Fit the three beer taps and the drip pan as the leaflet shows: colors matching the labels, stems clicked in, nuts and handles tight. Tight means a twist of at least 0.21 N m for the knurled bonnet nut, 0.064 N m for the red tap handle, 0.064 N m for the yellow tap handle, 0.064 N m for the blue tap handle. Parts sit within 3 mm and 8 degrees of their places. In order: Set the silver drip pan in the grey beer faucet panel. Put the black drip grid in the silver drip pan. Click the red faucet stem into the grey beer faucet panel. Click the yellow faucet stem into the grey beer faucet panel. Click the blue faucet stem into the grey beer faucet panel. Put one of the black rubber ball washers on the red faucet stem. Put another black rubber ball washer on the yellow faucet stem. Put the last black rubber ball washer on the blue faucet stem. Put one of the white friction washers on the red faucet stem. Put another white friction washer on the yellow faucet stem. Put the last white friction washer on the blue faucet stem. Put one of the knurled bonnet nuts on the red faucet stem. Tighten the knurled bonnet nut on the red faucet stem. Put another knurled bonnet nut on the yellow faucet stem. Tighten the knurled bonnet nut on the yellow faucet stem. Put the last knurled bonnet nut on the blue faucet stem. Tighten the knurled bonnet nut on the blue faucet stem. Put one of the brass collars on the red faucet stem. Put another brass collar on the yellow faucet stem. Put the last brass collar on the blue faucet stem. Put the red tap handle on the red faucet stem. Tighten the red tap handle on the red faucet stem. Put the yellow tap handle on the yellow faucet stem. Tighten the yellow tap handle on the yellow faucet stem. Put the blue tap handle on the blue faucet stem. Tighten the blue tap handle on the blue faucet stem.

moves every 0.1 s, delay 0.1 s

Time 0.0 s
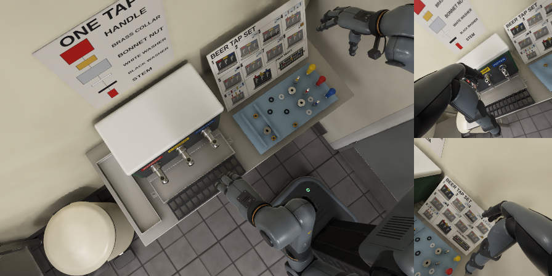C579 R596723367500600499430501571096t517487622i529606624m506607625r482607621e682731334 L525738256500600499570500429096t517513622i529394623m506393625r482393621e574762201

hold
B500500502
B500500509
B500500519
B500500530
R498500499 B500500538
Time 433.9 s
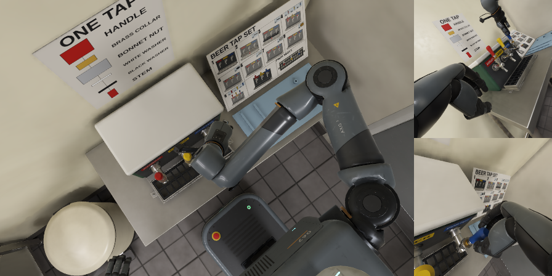C579 R508763301500600500541500591028t517524624i526569624m506569625r487540566e573688319 L435783198505585553494553415022t517473623i525434624m506434625r486434621e498724114

R499499500500488500500t500505499m500498499r500501500e498478501
R500500501500476500500t500501500m500499500r500500501
R500500502500462500500
R501500502500451500500e534481505
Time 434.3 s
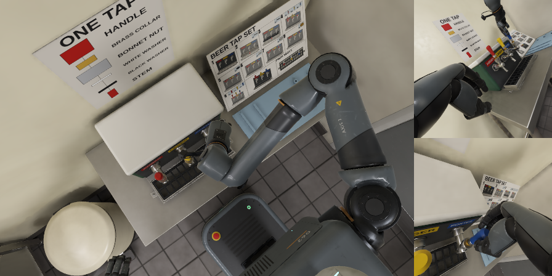C579 R508763301500600500517500599025t517527623i525568624m506568624r487540567e573678320 L435783198505585553494553415022t517473623i525434624m506434625r486434621e498724114

R501499501500445500500
R501499499500444500500e546481500
R500500499500444500500
R500500500500444500500e542484494
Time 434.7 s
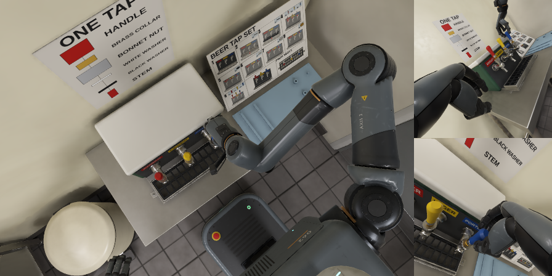C579 R508763302501600500440500580026t517525624i525568624m506568624r487540567e589670321 L436783198505585553494553416022t517473623i525434624m506434625r486434621e498724114

R501500500500444500500
R501500500499444500500e516481493
R500500500499444500500
R498499501499444501500
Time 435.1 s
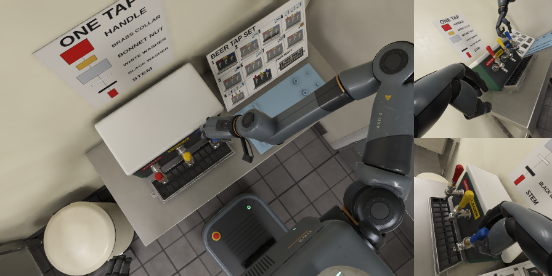C579 R509763301501600500400501509026t517525624i525568624m506568624r487540567e602662318 L436783198504585553494553415022t517473623i525434624m506434625r486434621e498724114

R498499501499445501500e456468495
R498498501500445500500e453482496
R500500501500444499500e461502500
R501500501500444499500i500498500m500497500e469519504
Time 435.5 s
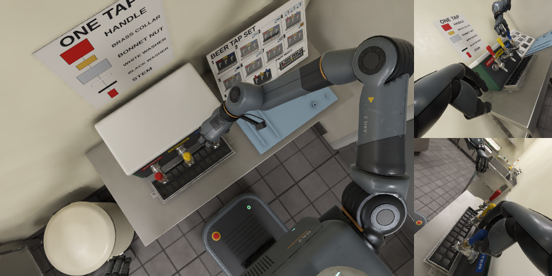C579 R508762301499600501427500432027t517525624i525568624m506568624r487540567e587651317 L435783198504585553494553415022t517473623i525434624m506434625r486434621e498724114

R501501501500444499500i500496500m500495500e473528505
R501501501500446498500i500496500m500495500e473533504
R500501501500457498500i500496500m500496500
R498500500500471499500t500502500i500501500m500499500r500500499
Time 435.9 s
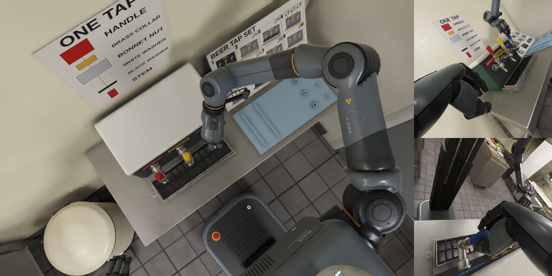C579 R509762301499600500498500400022t517525624i525565624m506563625r487540567e575661319 L436783199504585553494553415022t517473623i525434624m506434625r486434621e498724114

R499500499500494499500t500506499i500499500m500498499
R500500500500518500500t501510498i500497499m500497498r500500497
R502500501500538500500t501514496i499493498m500494497r500500497 L502499501
R503500501500550500500t501512497m500495498r500500497
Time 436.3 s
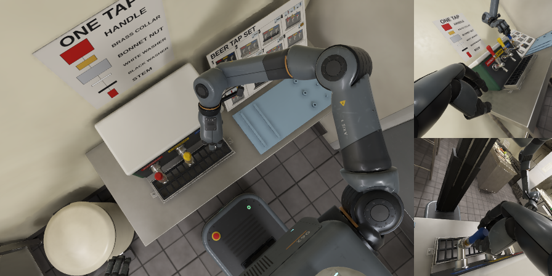C579 R508762301500600500495500400018t517529623i525564624m506561624r487540565e573663319 L435783198505585553494553415022t517473623i525434624m506434625r486434621e498724114

R502500500500555501500r500500497
R501500499500556501500t503510498r500500497
R501500499500556501500r500500497
R500499499500556501500r500500497
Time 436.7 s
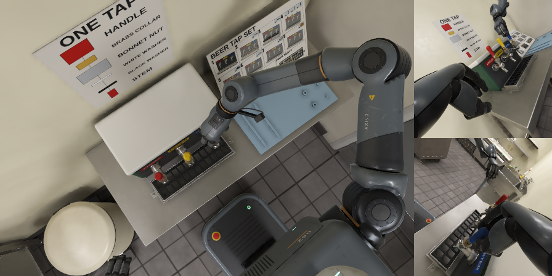C579 R508763302501600500424501435016t516530623i525564624m506561623r487540561e590660319 L436783198505585553494553415022t517473623i525434624m506434625r486434621e498724114

R499499499499556501500
R498499499499556502500r500501498e499487496
R498499499500556502500e500505501
R499499499501556500500t502513497m500497499r500501498e501524507
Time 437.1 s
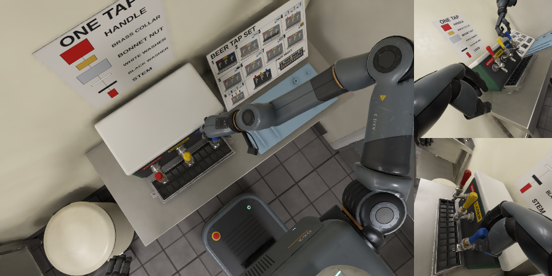C579 R508763302499600499401499514016t516528623i525563624m506560623r487541558e595654317 L436783199505585553494553415022t517473623i525434624m506434625r486434621e498724114

R500499499501556499500e490533509 L499500499
R499499500500556499500
R499500500500556500500t503512497r500502499
R498500500501556500500e452517500
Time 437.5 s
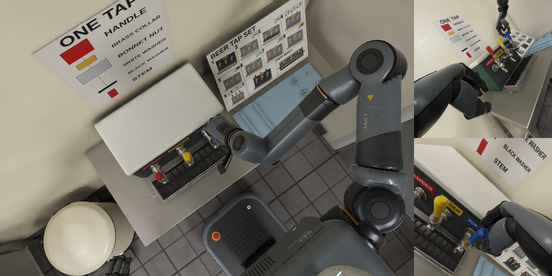C579 R509763302500600498444501583016t516529623i525563624m506560624r487541557e591664320 L436783198504585553494553415022t517473623i525434624m506434625r486434621e498724114

R498499500501556500500
R498499500501554500500t502509498i500496499m500497499e460518495
R498500500501544500500t501503500i500499500m500499500r500499500
R498499500501530499500t500499500i500501500m500501500
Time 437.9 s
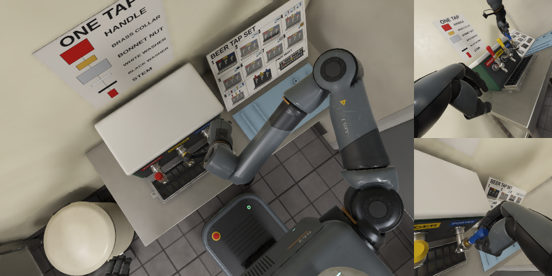C579 R509763301499600499521501598016t516529623i525564624m506560624r486543556e573672320 L436783198504585553494553415022t517473623i525434624m506434625r486434621e498724114

R499499500500506499500t500499500i500501500m500501500
R499500500500482500500t501498500i500502500m500502500e508492502
R499500501501462500500t501498500i500502500m500502500
R499499500501450500500t500498500m500503500e531482505
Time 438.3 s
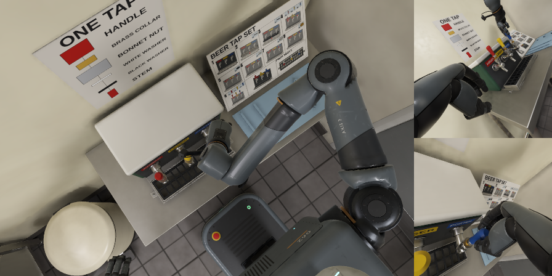C579 R508763302500600500517500598021t516526624i525565624m506563624r486542556e570673319 L435783198505585553494553415022t517473623i525434624m506434625r486434621e498724114

R500500500500445500500
R502500500500445500500m500501500e548484502 L501500501
R502500500500444500500m500502500r500500502
R501500500499444500500
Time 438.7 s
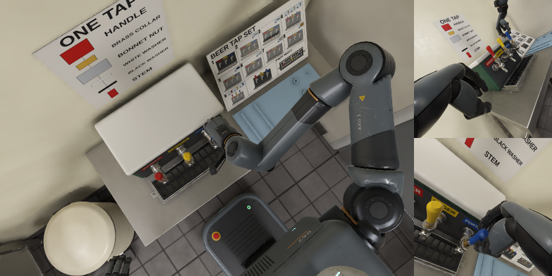C579 R508763302501600500440500580024t516525624i525567624m506565624r486542556e586666321 L436783198505585553494553416022t517473623i525434624m506434625r486434621e498724114

R501500500499444500500t501500500i500501500m500502500r500499505
R500500500500444500500r500499505 L499500499
R499500500500444501500m500501500r500499505
R498499500499444501500r500499505
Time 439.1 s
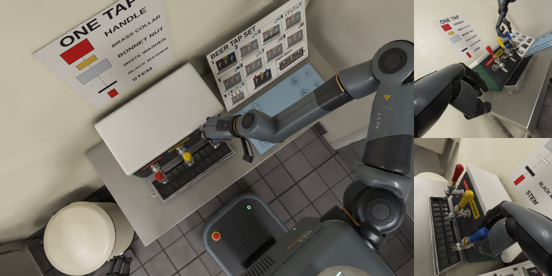C579 R509763301501600501400501509026t517525624i525567624m506567624r487541562e601661318 L436783198504585553494553415022t517473623i525434624m506434625r486434621e498724114

R498499501499445500500r500499504e460473496
R498498501499445499500e460489499
R499499500499445499500e467509503
R501501501500444499500t500501499i500498500m500498500e471522505
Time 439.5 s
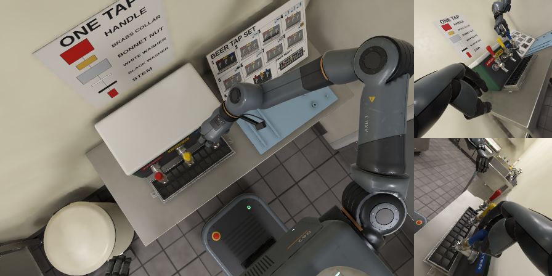C579 R508762301499600501427500432026t517525624i525568624m506567624r487540566e588653317 L435783198504585553494553415022t517473623i525434624m506434625r486434621e498724114

R501501501500444499500t500501499i500496500m500496500e472530505
R500500501500447498500t500501500i500496500e469528502
R499500501500457498500t500499500i500496500m500496500
R498500500500471499500t500502500i500499500m500500501
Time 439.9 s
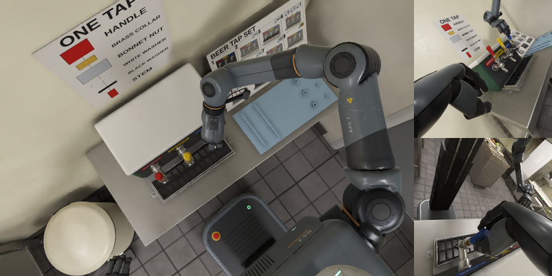C579 R509763302499600500498500400022t517525623i525564625m506564624r487540566e576663319 L436783198504585553494553415022t517473623i525434624m506434625r486434621e498724114

R499499499500495499500t500506499i500498499m500499499r500500499
R500499500500518500500t501511498i500496499m500497499r500500497
R502500501500538501500m500497498 L502499502
R502500501500550501500t501507498i500495499m500497499r500500497
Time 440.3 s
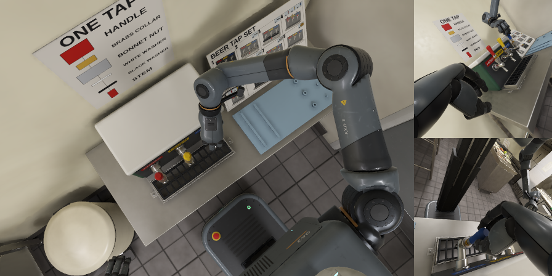C579 R508763301500600500495500400018t517529623i525564624m506562624r487540564e574664319 L435783198505585553494553415022t517473623i525434624m506434625r486434621e498724114

R501500500499555500500t501508498i500494498m500497499r500500497e542490501
R499500499499556500500t502508498i499493498m500496499 L500500498
R499499499500556501500t502510498i499492498m500495499r500500497
R500499499500556501500i499493498
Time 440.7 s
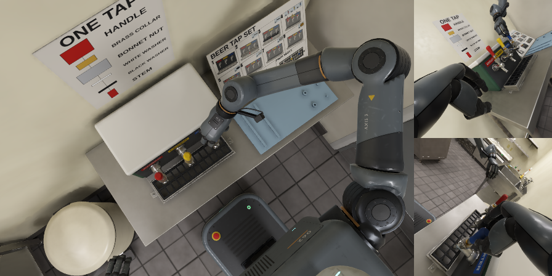C579 R508763302501600500424501436017t517529623i525563624m506561624r487540561e590660319 L436783198505585553494553416022t517473623i525434624m506434625r486434621e498724114

R499499499500556501500t502511497r500501497
R498499500500556502500e496484496
R498499500500555502500e499502501
R499499500500555500500t502513497r500501499e500522506
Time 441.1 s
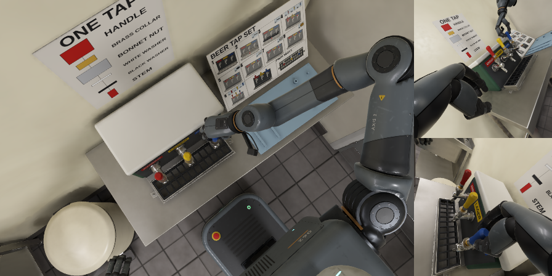C579 R508763302499600499401499514017t517528623i525562624m506560624r487541558e594653317 L436783198504585553494553415022t517473623i525434624m506434625r486434621e498724114

R500499500500556499500e490532508
R500499500501556499500
R499499500501556500500
R499499500501556500500e452516499
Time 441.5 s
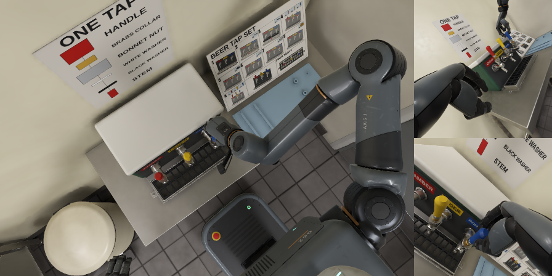C579 R508763302500600499444501583016t517529623i525563624m506561624r487542557e590664320 L436783198504585553494553415022t517473623i525434624m506434625r486434621e498724114

R499499500501556500500
R499499500501554500500t502509498i500495499m500497499r500501499e459517494
R499499500500544500500t501503500i500498500m500499500r500501500
R500499500500532499500t500499500i500501500m500501500r500499500 L500499501
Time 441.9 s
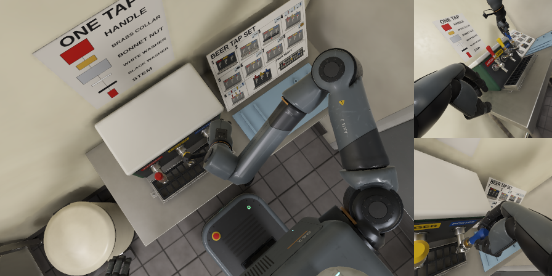C579 R508763302499600500521500598017t516529623i525563625m506561624r486543557e572671320 L435783198504585553494553415022t517473623i525434624m506434625r486434621e498724114

R500499500500517499500t500499500i500501500m500501500r500499501
Rt500499500i500502500m500502500 L501500501
R500500500500501500500t500498500i500503500m500503500
R499500499 L500500499
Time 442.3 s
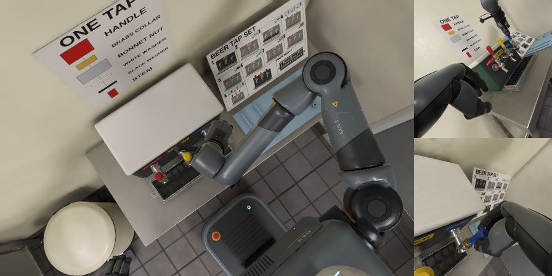C579 R508763302500600500541500591021t516526624i525565625m506563624r487542557e568674319 L436783199505585553494553415022t517473623i525434624m506434625r486434621e498724114

hold
R500500500500498500500t501500500i500501500m500503500r500499503
R500500501500488500500i500501500m500503500r500499505
R500500500501476500500r500499506e509489502
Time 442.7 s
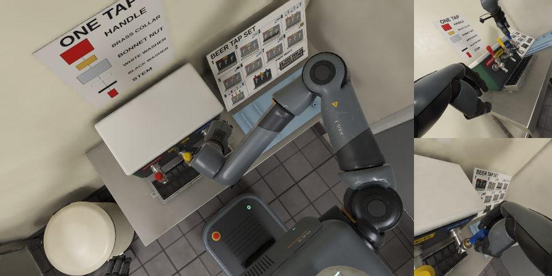C579 R508763302500600500539500592025t516525624i525567625m506566624r487541559e567674319 L435783198505585553494553415022t517473623i525434624m506434625r486434621e498724114

R501500500501462500500i500501500r500499505
R501499500500450500500r500500504
R501499500500445500500e543482505
R501500500500444500500
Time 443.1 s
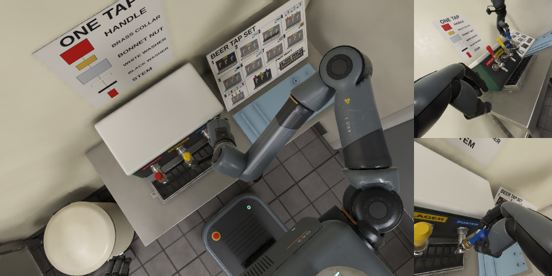C579 R508763302501600500478500597026t517525624i525568625m506568624r487540565e576669320 L435783198505585553494553416022t517473623i525434624m506434625r486434621e498724114

R500500500500444500500r500500501e547485499
R500500500499444500500e548493496
R500500500499444500500 L500500500
R501500500499444501500
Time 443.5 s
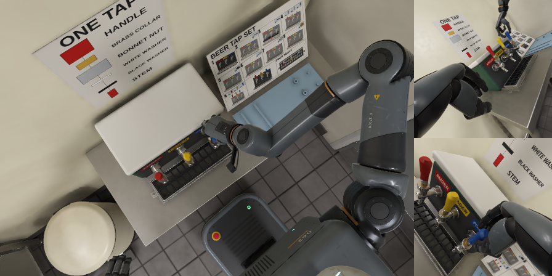C579 R508763301501600500413501549026t517525624i525568625m506568624r487540567e595663320 L435783198505585553494553416022t517473623i525434624m506434625r486434621e498724114

R501500501500445501500
R499499501500445500500
R498499501499445500500e462476497
R498499501499444500500e463492500
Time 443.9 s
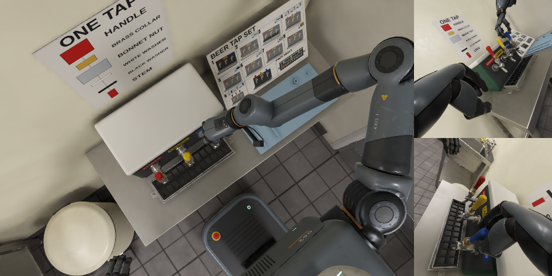C579 R508763301499600501405500468026t517525624i525568625m506568624r487540567e596655318 L436783198504585553494553415022t517473623i525434624m506434625r486434621e498724114

R500500500500444499500e470512504
R501500501500445498500i500497500m500498500e474526506
R502501502500445498500i500495500m500495500e470527504
R501501502500447498500i500495500
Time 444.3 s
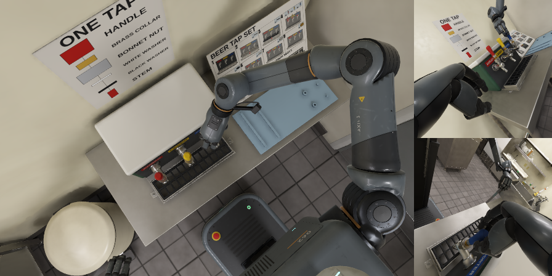C579 R508763301499600501461500408025t517525624i525567625m506567624r487540567e583658319 L436783198504585553494553415022t517473623i525434624m506434625r486434621e498724114

R498499500500456499500i500496500m500495500
R498499499500470499500t500505499i500499499m500500499
R499499499500495499500t500509498i500497499m500498499r500500497
R500500500500519500500t501513497i500495498m500497498
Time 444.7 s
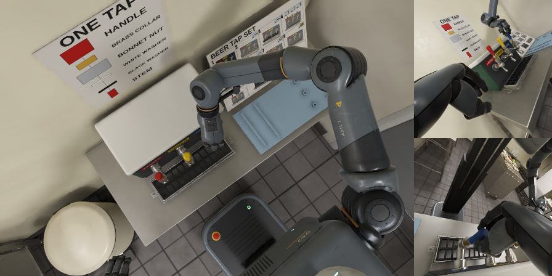C579 R508763301500600500515500401020t517527623i525563625m506563624r487540567e570663318 L435783198505585553494553415022t517473623i525434624m506434625r486434621e498724114

R502500501499538500500t500508498i500496499m500498499r500500497 L502499502
R502499501499550500500t501508499i500495499m500498500r500500497
R500500499500555500500t502508498i500494498m500498499r500500497 L500500499
R500500499500556501500t503509498i499493498m500496499r500500497
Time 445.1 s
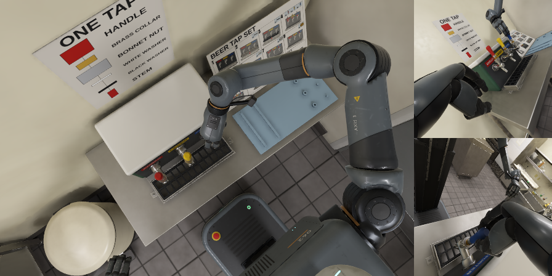C579 R508763302501600500457500410017t516530623i525564625m506562624r487541562e581662320 L436783199505585553494553415022t517473623i525434624m506434625r486434621e498724114

R500499500500556501500t502510497i499492498m500496498r500500497
R500499500500556501500t502511497m500496499
R499499499500556501500r500501497
R498498499500556502500e495483495
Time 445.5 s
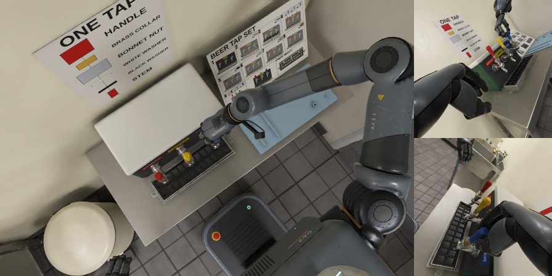C579 R508763302501600500404501472016t516529623i525563625m506561623r487541559e595657318 L436783198505585553494553415022t517473623i525434624m506434625r486434621e498724114

R498498499500556502500e496499500
R499499500500556501500t503513497r500501499e496519505
R500499500501556500500e493535509
R500499500501556499500e480535509
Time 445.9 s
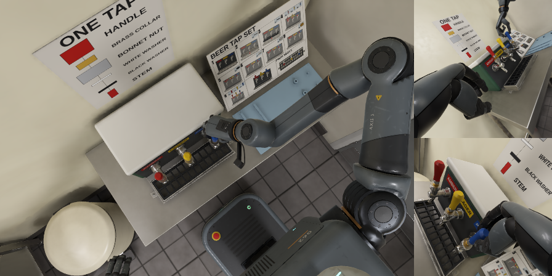C579 R508763302499600499415500553016t516528623i525562624m506560624r487542557e594657318 L436783198504585553494553415022t517473623i525434624m506434625r486434621e498724114

R499499500500556499500
R499499500500556500500e455519500
R499499500501555500500
R499499500501553500500t502509498i500495499m500498499e459517494
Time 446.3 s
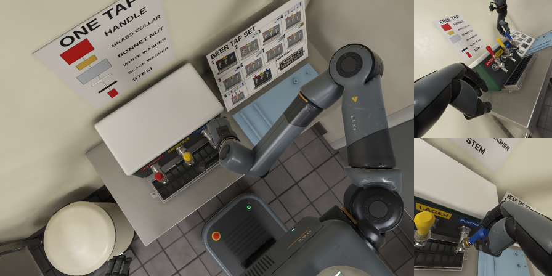C579 R509763302499600499483501598016t517529623i525563625m506560624r486542557e581669321 L435783198504585553494553415022t517473623i525434624m506434625r486434621e498724114

R499499500501544499500t501503500i500498500m500499500
R499499500500530499500t500499500i500501500m500501500
R499499500500506500500t500499500i500501500m500501500 L501500501
R500499501501483500500t500498500i500502500m500502500 L501499501
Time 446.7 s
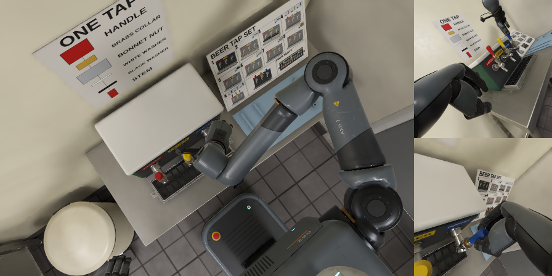C579 R508763302500600499536501593019t516527624i525564625m506562624r486542557e569675319 L435783198505585553494553415022t517473623i525434624m506434625r486434621e498724114

R500499501501463500500t500498500i500502500m500502500e520486504
R500500500500450500500t500498500i500503500m500502500
R500500499500445500500e541482504 L500500499
R501500500500444500500 L500500500
